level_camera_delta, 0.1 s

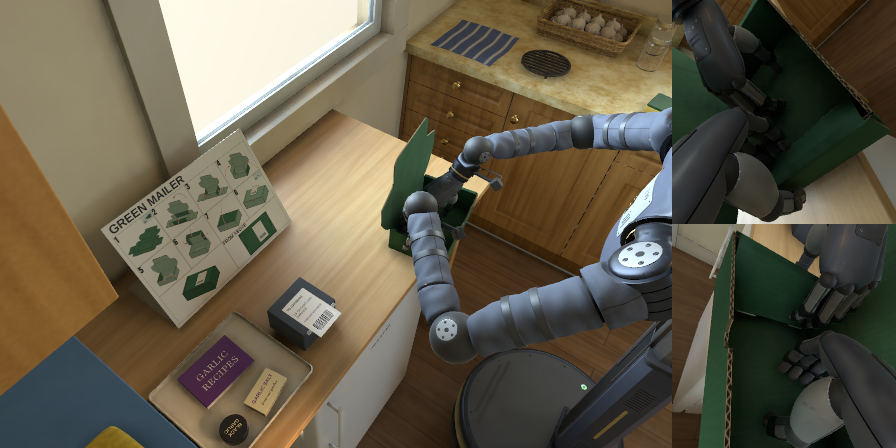R 281 1050 925, -3 100 3, -85 -1 -52, 47, tips 14 19 124, 21 80 125, 4 80 125, -12 82 122, -27 83 109. L 194 1023 825, -27 96 -4, -45 -16 -88, 43, tips 15 -19 125, 21 -76 125, 4 -77 126, -12 -72 122, -28 -77 110. Base. Camera 1957, 0 76 65, 100 0 0

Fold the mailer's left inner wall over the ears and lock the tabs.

R502509502499500500509t501491501i500500500m500500500r500500500l499500500 L494509499511500499490t500493498i500503499m500503499r500500500l500504500 B500500500
